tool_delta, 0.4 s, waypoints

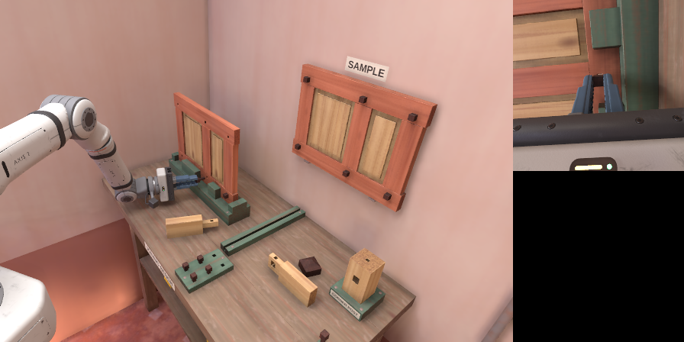R -186 643 966, 95 0 32, 0 100 1, 13. Base. Camera 1503, 3 52 85, 100 -5 0

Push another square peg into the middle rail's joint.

R496499511500499499487 B500500500
